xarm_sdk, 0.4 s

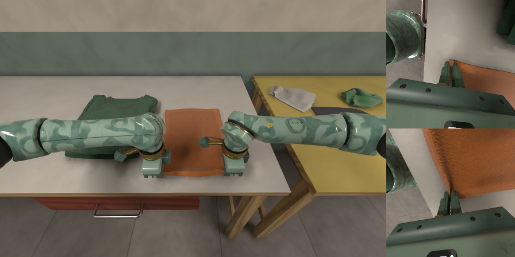R 463 -113 815, 4 0 -100, 100 0 4, 4. L 457 111 815, 3 0 -100, 100 1 3, 7. Base. Head 0 45. Camera 178 0 1301, 71 0 -71, 0 -100 0
right.set_servo_cartesian([462.6, -112.9, 814.9, 177.7, -0.1, 89.8])
right.set_gripper_position(34)
left.set_servo_cartesian([457.0, 111.1, 815.0, 178.1, 0.1, 90.7])
left.set_gripper_position(53)
base.move(0.0, 0.0, 0.0)
head.move(0.0, 45.0)

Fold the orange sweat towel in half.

right.set_servo_cartesian([449.2, -113.6, 823.7, 179.4, -0.1, 89.8])
right.set_gripper_position(0)
left.set_servo_cartesian([444.3, 111.0, 824.6, 179.1, 0.1, 90.7])
left.set_gripper_position(59)
base.move(0.0, 0.1, 0.0)
head.move(0.0, 45.1)
